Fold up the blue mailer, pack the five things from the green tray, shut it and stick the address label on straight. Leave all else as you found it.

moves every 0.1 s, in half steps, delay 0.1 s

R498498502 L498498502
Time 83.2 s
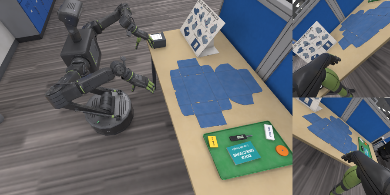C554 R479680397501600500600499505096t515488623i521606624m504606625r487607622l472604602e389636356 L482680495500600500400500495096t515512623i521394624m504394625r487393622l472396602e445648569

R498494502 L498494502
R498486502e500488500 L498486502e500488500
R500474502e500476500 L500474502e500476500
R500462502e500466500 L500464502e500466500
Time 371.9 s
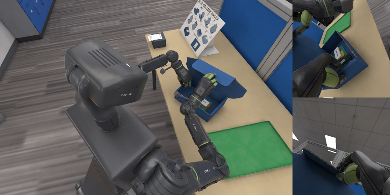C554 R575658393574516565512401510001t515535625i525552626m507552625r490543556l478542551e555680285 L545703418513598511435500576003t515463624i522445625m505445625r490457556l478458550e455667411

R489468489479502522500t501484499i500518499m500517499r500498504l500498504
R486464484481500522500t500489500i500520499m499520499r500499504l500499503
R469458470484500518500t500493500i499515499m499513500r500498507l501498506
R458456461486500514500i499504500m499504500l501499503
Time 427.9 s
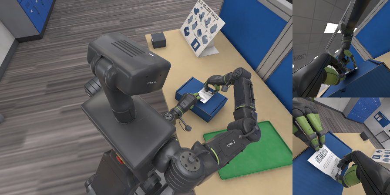C554 R582696399500600500432500574019t515529624i524564625m506564625r490540566l479539560e580649312 L554692382563553556460585465004t515462625i524442625m506443626r490457556l478458551e439702368

L431478558500498500500t500511500m500490500r500502507l501502506e434486544
R498510496i500502500 L430478560r500501504e432480544
L431478558r500499503l500500503e430476542
L435478553500498500500r500500502l500500502e435472541
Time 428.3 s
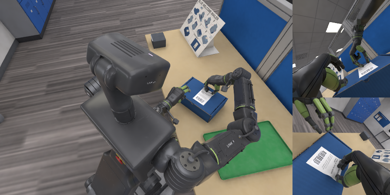C554 R582696399500600500433500574020t515529624i524564625m507564625r490540566l479539560e580649312 L539687394563553557460585464030t515476625i524431625m506430626r490459562l479461557e423698378

Rm500502501 L460486533m500501500r500500502
hold
Rm499502502 Lr500501501l501500501
Rt499501500 Lr500501501
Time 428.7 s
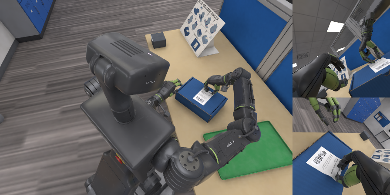C554 R582696399500600500433500574020t515529624i523564625m507564625r490540566l479539560e580649312 L532685400563553557461585464029t515476625i524431625m506431626r490459564l478461558e418695382

Lr500501501
Ri500501501
Rm500503501 Lr500500501
L502500500
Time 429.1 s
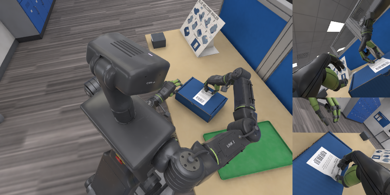C554 R582696399500600500432500574020t514529625i523565626m506564625r490540566l479539560e580649312 L532685400562553557461585464029t515476625i524431625m506431626r490460566l479461559e418695381

Rt500501499
Rt500501499
hold
Rm501503501
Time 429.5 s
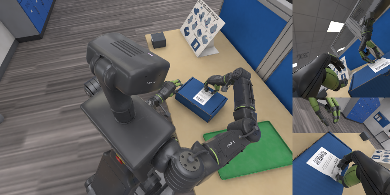C554 R582696399499600500433499574019t515530624i523564626m506564625r490540566l479539560e580649312 L532685400562553557461585464029t515476625i524431625m506431626r490460566l479461559e419695381

R502504496t500499501i501501500
R502492496
R490486487
R466486468i500499500m500500501
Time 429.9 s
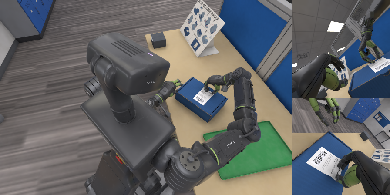C554 R582695398500600500432500574022t514529625i524565626m507567626r490540566l479539560e580649311 L532685400562553557461585464029t515476625i524431625m506431626r490460566l479461559e419696381

R460496461m500498500
R479502477m500497499
R495508493
R500516500
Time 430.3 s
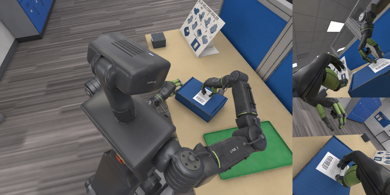C554 R576695393500600500432500574020t514529625i524564626m507565626r490540566l479539560e583651304 L532685400562553557461585464029t515476625i524431625m506431626r490460566l479461559e418695381

R500516500
hold
R500504498i499501500
R500490498t501501500m499501501
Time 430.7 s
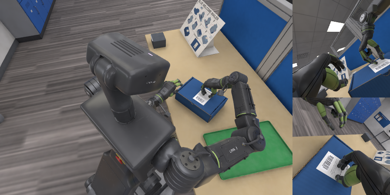C554 R576696393500600500432500574019t514529625i524564625m507563625r490540566l479539560e582652305 L532685400562553557461585464029t515476625i524431625m506431626r490460566l479461559e419695381

R488484486
R466486468e515500461
R462496463 L497496496
R480502480
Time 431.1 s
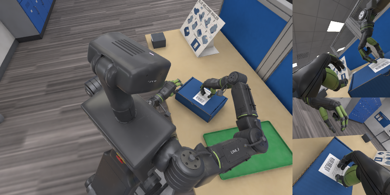C554 R572694389500600500432500574020t515529625i523564626m506565626r490540566l479539560e584652299 L532685400562553557461585464029t515476625i524431625m506431626r490460566l479461559e418695381

R495510495
R500516502
R498514500
R500510498m501501500
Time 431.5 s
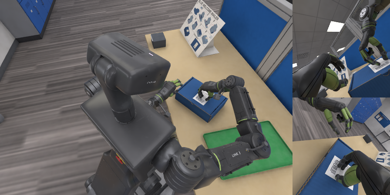C554 R570696388500600500432500574019t515529625i523564625m506563625r490540566l479539560e584653298 L532685400562553557461585464029t515476625i524431625m506431626r490460566l479461559e419695381

R500502496500500500500i501500500
R500488498
R488482486t499499499m500501500
R466486468t500499500
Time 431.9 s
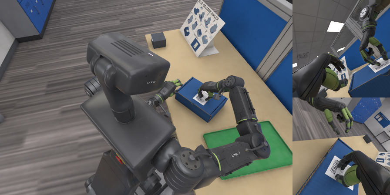C554 R570695388500600500432500574019t515530625i524564625m507564625r490540566l479539560e585653297 L532685400562553557461585464029t515476625i524431625m506431626r490460566l479461559e419695381

R462496463
R478502479
R495510495
R500518500
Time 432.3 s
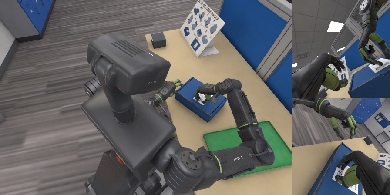C554 R565695382500600500432500574020t515529625i524564625m507565625r490540566l479539560e585654293 L532685400562553557461585464029t515476625i524431625m506431626r490460566l479461559e418695381

R500516500
Rt500501500
Ri499500500
hold
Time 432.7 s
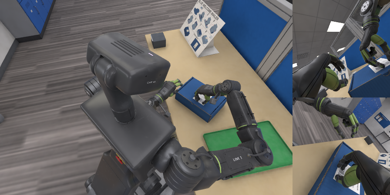C554 R565696382500600500432500574020t515529625i524564625m506564625r490540566l479539560e585655293 L532685400562553557461585464029t515476625i524431625m506431626r490460566l479461559e419695381

hold
R505472493m500500501
R516440482i500501500
R539440462
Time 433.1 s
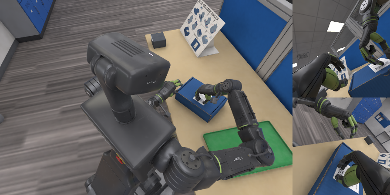C554 R567690381500600500433500574020t515529625i523564625m506565626r490540566l479539560e586652292 L532685400562553557461585464029t515476625i524431625m506431626r490460566l479461559e419695381

R556462440e521474446
R565472429
R567476427i500499500m500500499
R569476430
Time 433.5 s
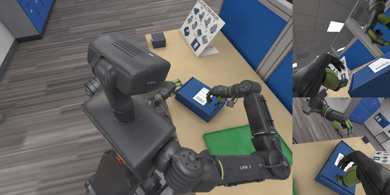C554 R580684367500600501432500574020t515529625i523565625m506564626r490540566l479539560e590648278 L532685400562553557461585464029t515476625i524431625m506431626r490460566l479461559e419696381

R569476432
R567476431
R560478435
R537486460
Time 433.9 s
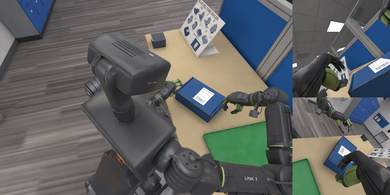C554 R595679352500600501432500574019t515529625i523564625m506564625r490540566l479539560e591645267 L532685400562553557461585464029t515476625i524431625m506431626r490460566l479461559e419696381

R512494487498500500500
R498498500
hold
hold
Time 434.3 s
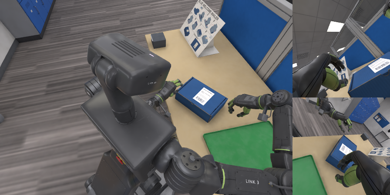C554 R597679350500600500432500574019t515529625i523564625m506564625r490540566l479539560e591644266 L532685400562553557461585464029t515476625i524431625m506431626r490460566l479461559e419696381

hold
R470508529e500502516 L471486527t500511500i500488501m500489500
R443520558e499510538 L443476554t500520500i500479501m500480500
R429524572 L432472566500500498500i500482500
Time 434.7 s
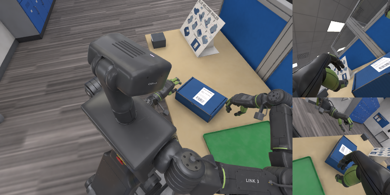C554 R591681356500600500432500574019t515529625i523564625m506564625r490540566l479539560e591645271 L527683405562553557460585464049t515485625i524421626m506421626r490460566l479461559e412691386

R429524570 L432472566
R432524566 L434472565e430428550
R436524565 L439474557e436422547
R436526565 L464482534
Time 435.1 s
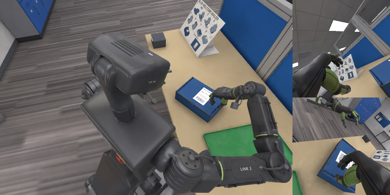C554 R576687372500600499432500574019t515529625i523564625m506564625r490540566l479539560e589650283 L512677420563553557461585464069t515496625i524411625m506411626r490460566l479461559e396676397

R436526565
R436530563 L498498500
R442532560e479514556
R463524536
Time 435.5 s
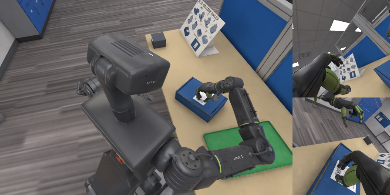C554 R563694386500600499432501574019t515529625i523564625m506564625r490540566l479539560e585653297 L511677421563553557461585464070t515496625i524411625m506411626r490460566l479461559e395674398

R489514511
R500512496
R501512494
R500510496
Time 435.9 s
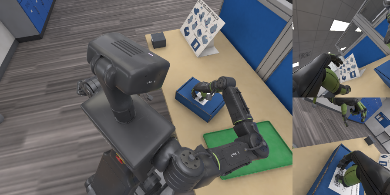C554 R561696388500600500433500574019t515530625i523564625m506564625r490540566l479539560e584655298 L511676421563553557461585464070t515496625i524411625m506411626r490460566l479461559e395674398

R500508496m500500501
R500496496i501501500
R506484499
R524482517
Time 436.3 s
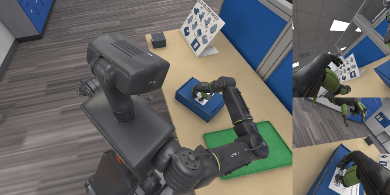C554 R562695388500600499432501574020t515529625i524564625m506565626r490540566l479539560e584654298 L511677421563553557461585464070t515496625i524411625m506411626r490460566l479461559e395674398

R538488533
R527500525
R509508507
R500512498
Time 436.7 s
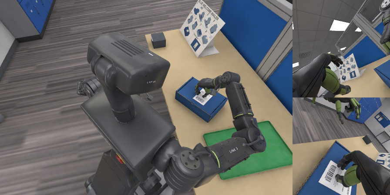C554 R567695393499600499432500574020t515529625i524565625m506565626r490540566l479539560e582653303 L511677422563553557461585464070t515496625i524411625m506411626r490460566l479461559e395674398

R500514496
R500512496
R500508496m500501500
R500496496
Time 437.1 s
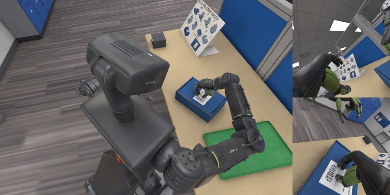C554 R567696393500600500432500574019t515529625i524565625m506564625r490540566l479539560e582653303 L511676421563553557461585464070t515496625i524411625m506411626r490460566l479461559e395674398

R504486498i499499500 L502498498
R522482517
R538488533
R527500525
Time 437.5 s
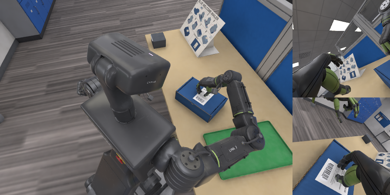C554 R572694397500600499432500574019t515530625i523564625m506565625r490540566l479539560e581651308 L511676421563553557461585464070t515496625i524411625m506411626r490460566l479461559e395674397

R509508509
R500512498
R500514496
R500510496
